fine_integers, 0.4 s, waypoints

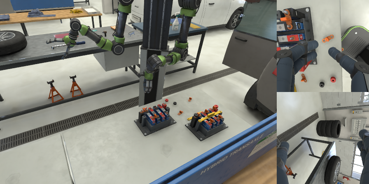R 328 -676 389, 44 -76 -47, 23 -41 88, 126, tips 0 -75 146, 12 74 147, -12 74 147. L 381 3 183, 26 -5 -96, -86 -48 -20, 19, tips 0 19 145, 12 -17 146, -12 -18 146. Base. Camera 1380 128 911, -79 -14 -60, -20 98 3
32774,-67612,38917,20070,5369,3279,12610,0,-7486,14558,1152,7369,14672,-1151,7369,14672,38123,257,18304,-25987,15587,-3840,1948,0,1913,14546,1151,-1682,14617,-1151,-1807,14648,0,0,0

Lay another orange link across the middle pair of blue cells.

33954,-67114,38847,20062,5412,3183,12610,0,-7483,14560,1151,7360,14675,-1152,7360,14675,39101,671,17931,-26070,15609,-3757,1965,0,1921,14572,1151,-1682,14600,-1152,-1834,14669,404,155,5
